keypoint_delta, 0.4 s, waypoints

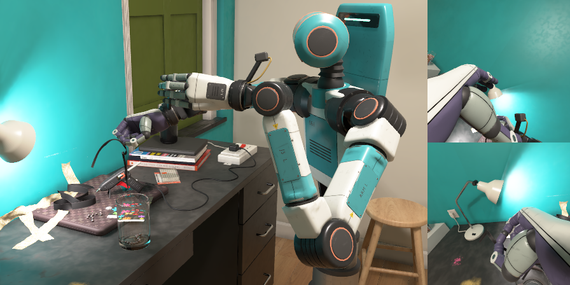R -229 350 1160, -42 58 -70, -86 0 52, 0, tips 17 41 103, 20 51 101, 7 33 70, -8 29 64, -17 31 57. L -61 183 1094, -48 15 86, 87 22 45, 93, tips 15 10 122, 21 -103 119, 4 -105 123, -13 -106 119, -28 -101 98. Camera 644, 0 28 96, 100 0 0

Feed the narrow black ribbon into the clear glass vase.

R500500500500500501500500501t501508494i501493495m500500500r499501499l501500501 L500500500
